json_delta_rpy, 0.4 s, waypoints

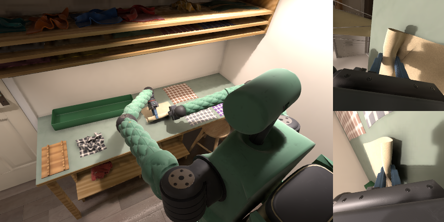R 794 -192 38, 70 -6 -71, -71 6 -70, 14. L 806 -72 40, -74 8 -67, 67 -6 -74, 33. Base. Camera -77 426 1045, 61 -41 -68, -52 -85 4

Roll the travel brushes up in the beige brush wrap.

{"right": {"position": {"x": 0.2, "y": 0.1, "z": 0.1}, "rotation": {"roll": 0.1, "pitch": -0.1, "yaw": -0.1}, "grip": 0.10}, "left": {"position": {"x": -0.3, "y": -0.1, "z": 0.1}, "rotation": {"roll": -0.1, "pitch": 0.1, "yaw": 0.0}, "grip": 0.28}}
